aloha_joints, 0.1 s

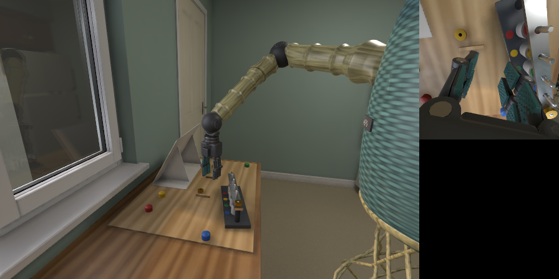R joints 106 44 43 109 -90 -53 -17, 673 -248 153, -1 -1 -100, -98 21 0, 45. Torso joints 823. Base. Camera 332 539 563, 39 -88 -28, -91 -41 1
[1.854, 0.761, 0.751, 1.909, -1.566, -0.929, -0.303, 0.40, 0.823, 0.000, 0.000, 0.000]

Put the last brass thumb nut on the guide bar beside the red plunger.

[1.811, 0.754, 0.757, 1.787, -1.517, -0.914, -0.561, 0.40, 0.823, 0.000, 0.000, 0.000]
